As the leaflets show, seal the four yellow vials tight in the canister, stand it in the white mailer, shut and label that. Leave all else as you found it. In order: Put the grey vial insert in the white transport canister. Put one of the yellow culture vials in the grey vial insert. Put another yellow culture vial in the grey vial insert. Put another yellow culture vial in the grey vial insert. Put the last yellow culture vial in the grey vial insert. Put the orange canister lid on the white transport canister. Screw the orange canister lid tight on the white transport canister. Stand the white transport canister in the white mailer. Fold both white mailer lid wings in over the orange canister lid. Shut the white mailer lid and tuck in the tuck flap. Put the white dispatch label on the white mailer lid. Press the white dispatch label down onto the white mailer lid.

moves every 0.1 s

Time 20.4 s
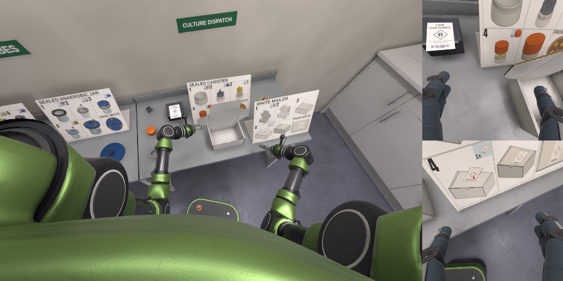C564 R594715343514584553599492486126t500425646i512574647m488574647e558658238 L471703373515573566599488491126t500575645i512426647m488426647e447658251

R500499499 L500499499t500499500i500502500m500502500
Lt500496499i500504500m500504500
Lt500483504i500506501m500519505
Lt500471506i500507501m500520505
Lt500471504i500508501m500520504
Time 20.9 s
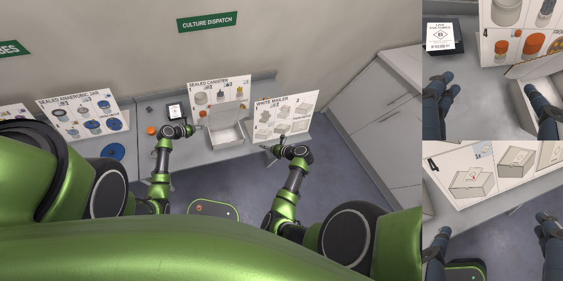C564 R594714343514584553599492486126t500425646i512574647m488574647e558658238 L471703373515573566599488491099t500554650i512433647m488443651e447658251

Lt500471501i500507500m500520502
Lt500474498i500507500m500520501
Lt500478496i500507500m500520500
Lt500484496i500507500m500519499
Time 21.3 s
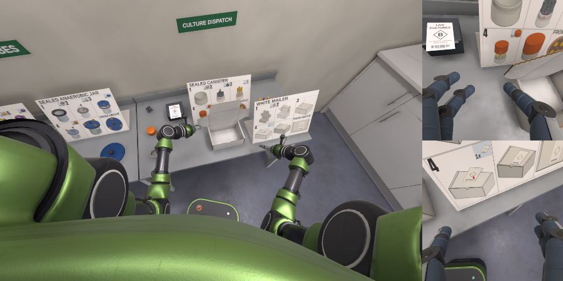C564 R594714343514584553599492486126t500425646i512574647m488574647e558658238 L471702373515573566599488491052t500523648i512442648m488467652e447658251

Lt500491497i500507500m500515498
Lt500496498i500507499m500511497
Lm500507497
Li500503499m500505497
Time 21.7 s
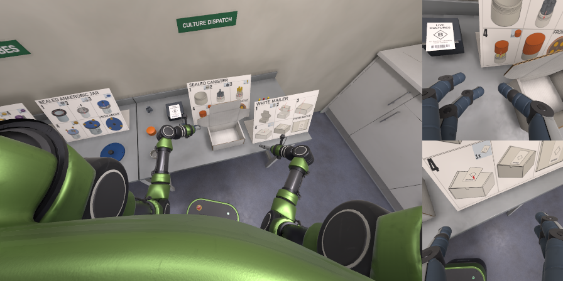C564 R594714343514584553599492486126t500425646i512574647m488574647e558658238 L471702373515573566599488491034t500517645i512450647m488481648e447658251

Lm500504498
Lm500503498
hold
hold
hold
L499499498
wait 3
R500489496501500500500 L503500495
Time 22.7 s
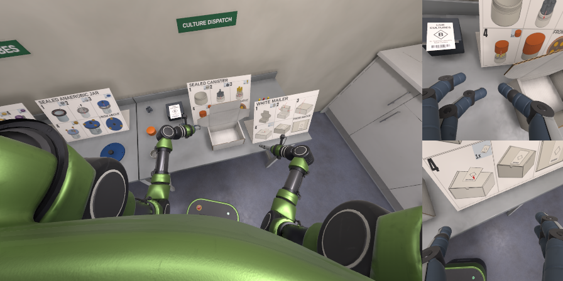C564 R594714343514584553599492486126t500425646i512574647m488574647e558658238 L471702373515573566599488491032t500517645i512451646m488484646e447658251

R501477493503500500500 L506501490
R502461487506499500500 L512502482
R504448483510499501500 L516503476
R505439480513498501500 L520504470
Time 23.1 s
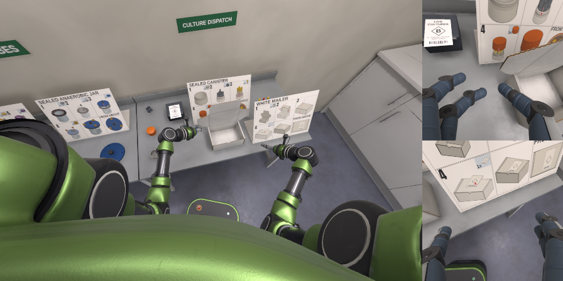C564 R594708341514582555599492486126t500425646i512574647m488574647e555658234 L473703370515574566599488491032t500517645i512451646m488484646e447658247

R505434479515498501500 L523505466
R505432479515498501500 L523505466
R504432479515498501500 L522506468
R504433479515498501500 L518505473
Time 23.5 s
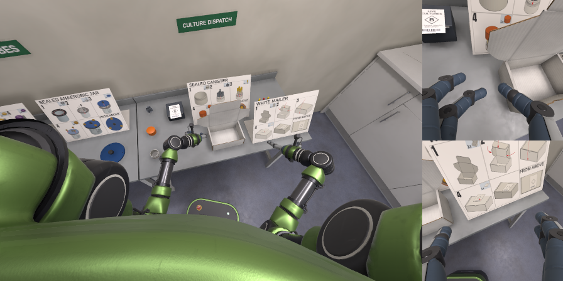C564 R596685335512572569599496487126t500425646i512574647m488574647e551658230 L481705359515573566599488491032t500517645i512451646m488484646e445656239

R504434479515498501500 L515504477
R504438480514498500500 L512502482
R504444482512499500500 L509502487
R503455486509499500500 L505501492
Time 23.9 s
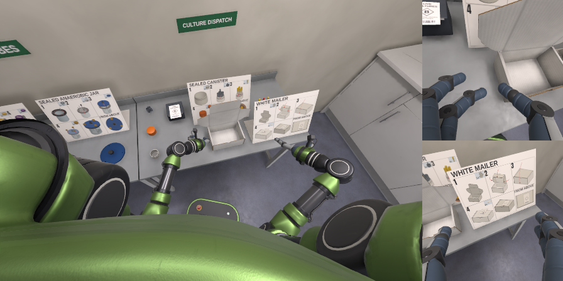C564 R597667330510562578599498489126t500425646i512574647m488574647e548657228 L485706354515573566599488491032t500517645i512451646m488484646e443655234

R502466490
R501480494
hold
L500500499
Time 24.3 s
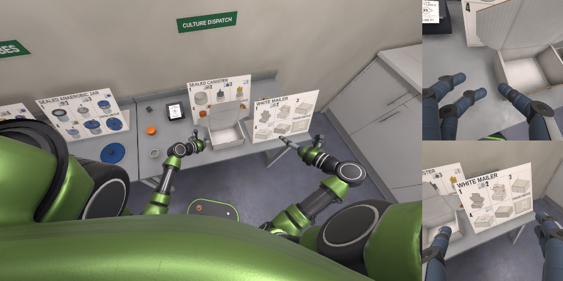C564 R598657327509557581599499489126t500425646i512574647m488574647e548657229 L486706353515573566599488491032t500517645i512451646m488484646e442655234

R500498499
hold
hold
hold
hold
R499499498
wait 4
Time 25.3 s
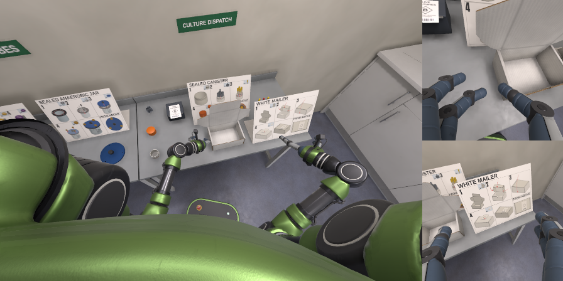C564 R598657327509557582599499489126t500425646i512574647m488574647e548657229 L486706352515573566599488491032t500517645i512451646m488484646e442655234

B504500506
B512499516
B522498529
B530498541
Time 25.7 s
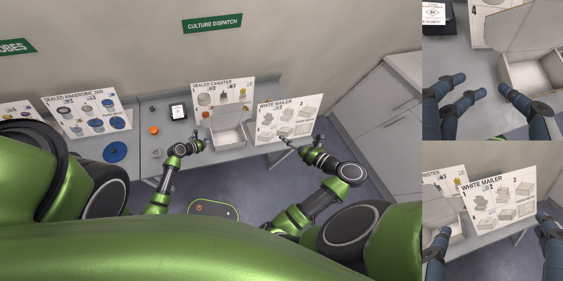C564 R598656327509557582599499489126t500425646i512574647m488574647e549658231 L486706354515573567599488491032t500517645i512451646m488484646e443655236

B538499552
B545499561
B551499569
B555499576
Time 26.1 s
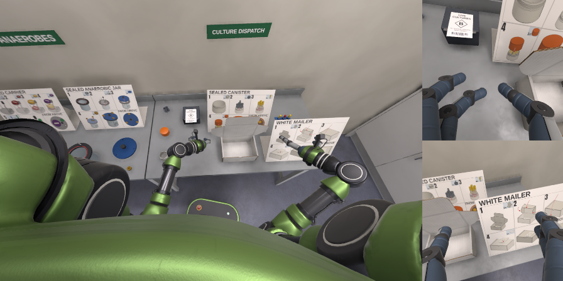C564 R598657327509557582599499489126t500425646i512574647m488574647e548657230 L486706353515573566599488491032t500517645i512451646m488484646e442655234

B558499580
B560499582
B560499583
B559499582
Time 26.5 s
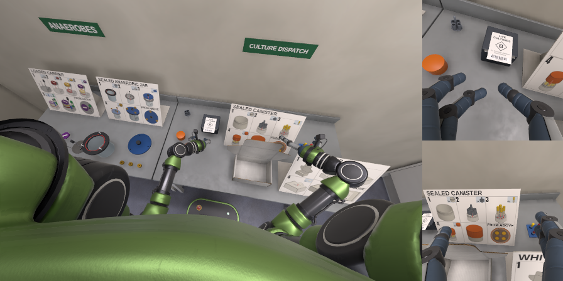C564 R598657327509557582599499489126t500425646i512574647m488574647e548657234 L486706353515573566599488491032t500517645i512451646m488484646e442655235

B557499578
B554499572
B548499565
B541499557
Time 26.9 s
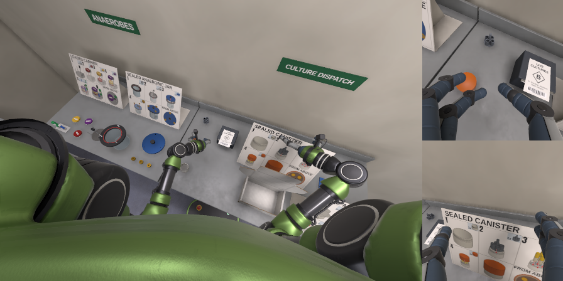C564 R597657326509557581599499489126t500425646i512574647m488574647e547657228 L486706352515574566599488491032t500517645i512451646m488484646e442655232

B534499547
B526498536
B517498524
B508499512
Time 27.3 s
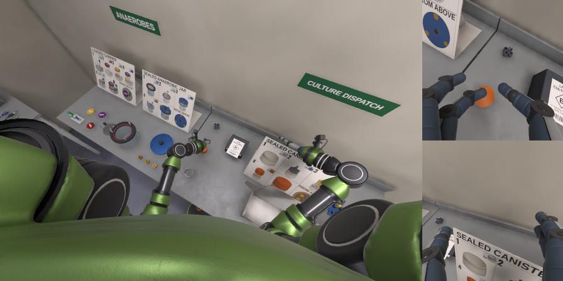C564 R598657325509557581599499489126t500425646i512574647m488574647e548657227 L486706351515574566599488491032t500517645i512451646m488484646e442655232

hold
hold
hold
hold
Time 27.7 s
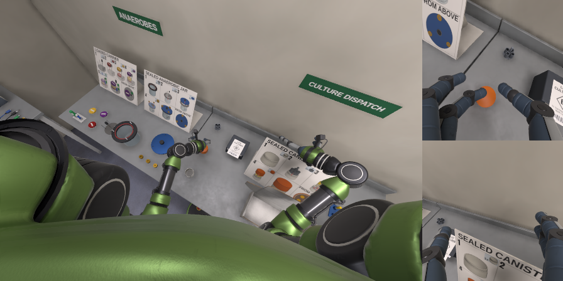C564 R598656326509557582599499489126t500425646i512574647m488574647e548657230 L486706353515573566599488491032t500517645i512451646m488484646e442655234

hold
hold
hold
hold
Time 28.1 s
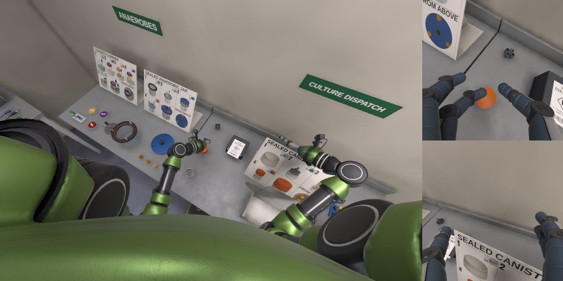C564 R598657326509557581599499489126t500425646i512574647m488574647e548657229 L486706352515574566599488491032t500517645i512451646m488484646e442655233

hold
L505502509500501502500
L512505521500502505500
L522509538499503510500
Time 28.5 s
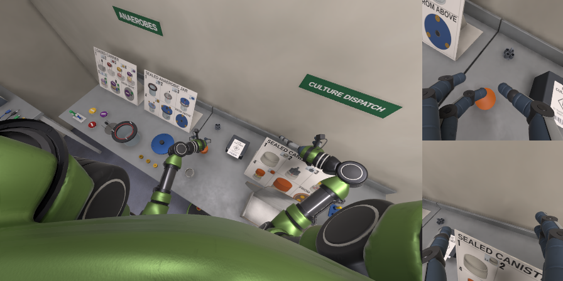C564 R598656327509557582599499489126t500425646i512574647m488574647e548657230 L487707355514574566599489490032t500517645i512451646m488484646e443656237

L529510551499505515500
L535511559499506518500
L537511563499507520500
L538511564499507521500
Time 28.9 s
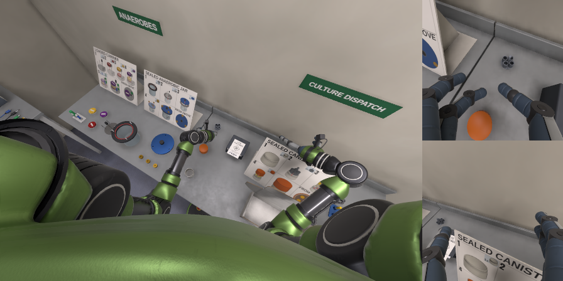C564 R598657326509557582599499489126t500425646i512574647m488574647e548657229 L495710368507576565599504486032t500517645i512451646m488484646e447658256

L538511563498507522500
L534514556498507520500
L529518547498506518500
L519521532499505513500
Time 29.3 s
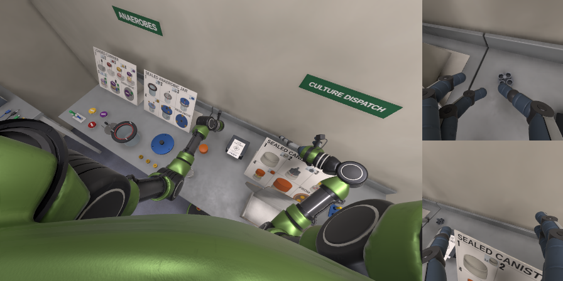C564 R598657326509557582599499489126t500425646i512574647m488574647e548657229 L507716389493577563594527477032t500517645i512451646m488484646e458654280

L511520518500503508500
L504514507500502504500
hold
hold
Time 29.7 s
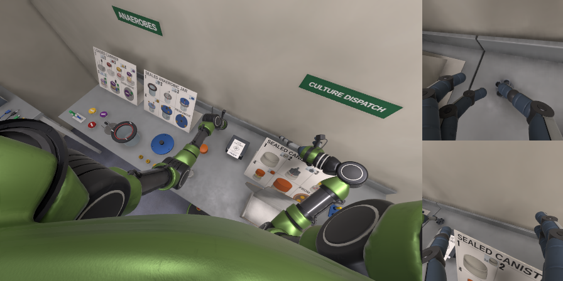C564 R598657326509557582599499489126t500425646i512574647m488574647e548657228 L510721394489577563591534475032t500517645i512451646m488484646e463651287

hold
hold
hold
L502507502
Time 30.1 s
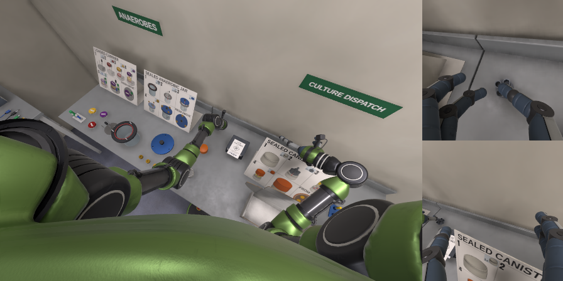C564 R598657326509557582599499489126t500425646i512574647m488574647e548657229 L510721394489577563591534475032t500517645i512451646m488484646e463651288

L504515505
L506523506
L506525507
L504525504
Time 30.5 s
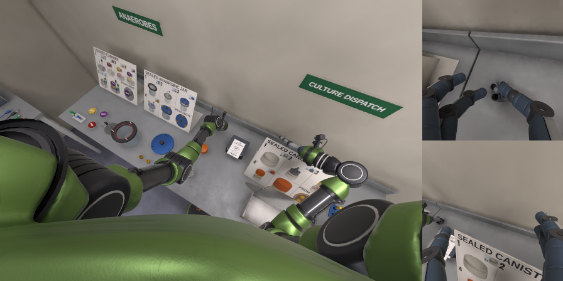C564 R598657326509557582599499489126t500425646i512574647m488574647e548657229 L511727396489577563591534475032t500517645i512451646m488484646e465648292

L502521502
L501514500
hold
hold
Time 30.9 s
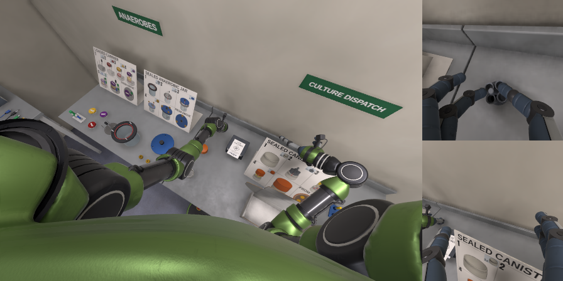C564 R598657326509557582599499489126t500425646i512574647m488574647e548657228 L512732396489577563591534475032t500517645i512451646m488484646e467646295

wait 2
Lt500498501m500502500
Lt500495499m500505498
Lt500494498m500505498
Lt500494498m500505498
